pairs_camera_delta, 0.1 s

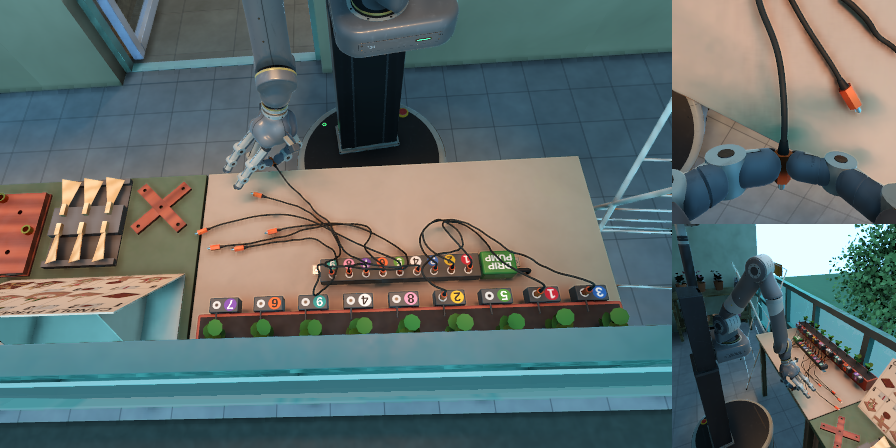R -166 -160 1148, -14 57 81, -83 37 -40, 3, tips 0 -15 158, 30 113 167, 0 12 160, -30 113 165. Base. Camera 1009, -7 -41 -91

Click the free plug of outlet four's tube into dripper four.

position x=-15 y=+20 z=-36 rotation rx=-3.8 ry=+0.9 rz=+3.2 grip=-3 thumb thumb_x=+0 thumb_y=+16 thumb_z=-10 index index_x=+0 index_y=-8 index_z=+5 middle middle_x=+0 middle_y=-26 middle_z=-18 ring ring_x=+0 ring_y=-8 ring_z=+5 | base forward=+0 left=+0 turn_left=+0.0
